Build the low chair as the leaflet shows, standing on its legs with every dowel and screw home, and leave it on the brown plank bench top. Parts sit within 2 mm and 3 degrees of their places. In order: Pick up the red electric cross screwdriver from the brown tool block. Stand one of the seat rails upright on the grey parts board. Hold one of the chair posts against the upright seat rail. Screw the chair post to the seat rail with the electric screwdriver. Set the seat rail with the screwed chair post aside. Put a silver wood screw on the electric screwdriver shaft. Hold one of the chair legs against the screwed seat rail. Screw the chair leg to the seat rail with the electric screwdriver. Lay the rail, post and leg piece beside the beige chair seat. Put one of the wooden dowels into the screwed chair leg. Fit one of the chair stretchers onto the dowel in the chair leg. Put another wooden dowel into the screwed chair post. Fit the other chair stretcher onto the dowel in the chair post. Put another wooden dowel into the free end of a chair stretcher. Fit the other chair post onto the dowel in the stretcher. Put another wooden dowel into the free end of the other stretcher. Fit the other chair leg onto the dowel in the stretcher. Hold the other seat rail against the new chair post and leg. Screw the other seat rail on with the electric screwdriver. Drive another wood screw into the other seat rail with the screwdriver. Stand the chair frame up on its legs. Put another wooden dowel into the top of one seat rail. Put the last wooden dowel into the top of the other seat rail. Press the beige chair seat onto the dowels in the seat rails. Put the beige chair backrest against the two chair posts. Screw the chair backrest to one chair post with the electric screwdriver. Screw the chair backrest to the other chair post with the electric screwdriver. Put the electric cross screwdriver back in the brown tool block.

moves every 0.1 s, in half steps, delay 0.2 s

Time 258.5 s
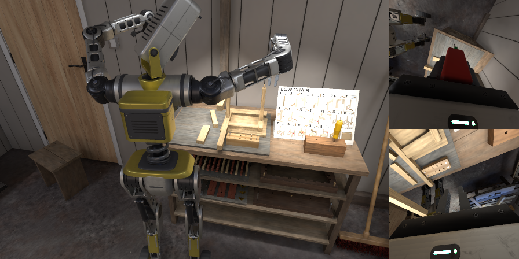C532 R592629549488596475591500459020e582580493 L440600591502600499510501599042e382559549

hold
R500502500
hold
hold
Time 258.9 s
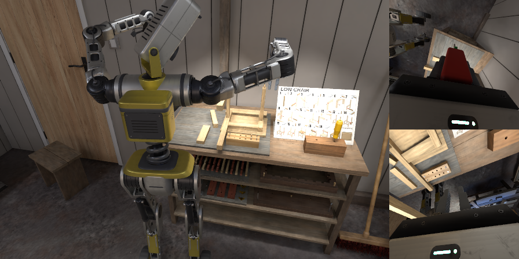C532 R593632549489597476591500459020e582581492 L440600591502600499510501599042e382559549

B495500503
B484500509
B469500517
B456499524
L498494493 B447498528
